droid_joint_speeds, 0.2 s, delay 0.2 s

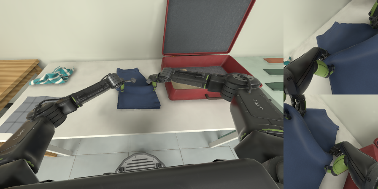R joints 76 34 -98 80 55 -41 45, 602 -133 17, 1 3 -100, 95 33 2, 48, tips 15 18 124, 21 81 126, 4 82 125, -13 82 122, -28 84 110. L joints 60 23 -74 82 30 -69 63, 592 85 16, 1 -1 -100, -100 -3 -1, 20, tips 17 -40 119, 21 -73 125, 5 -77 124, -13 -82 122, -27 -83 109. Torso joints 372. Base. Head -6 52. Camera 96 -8 574, 62 -6 -78, -10 -100 0

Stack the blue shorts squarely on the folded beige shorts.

[0.00, 0.00, 0.00, 0.00, 0.00, -0.01, 0.00, 0.29, 0.001, 0.012, 0.000, 0.000, 0.000, 0.000, 0.000, 0.000, 0.000, 0.000, -0.013, 0.000, 0.000, -0.011, 0.000, -0.01, 0.00, 0.00, 0.00, -0.01, 0.01, 0.01, 0.79, -0.001, 0.029, 0.010, 0.001, -0.005, 0.003, -0.005, -0.001, 0.005, 0.000, 0.007, 0.000, 0.000, 0.009, 0.000, 0.000, 0.000, 0.000, 0.00, 0.00, 0.00]
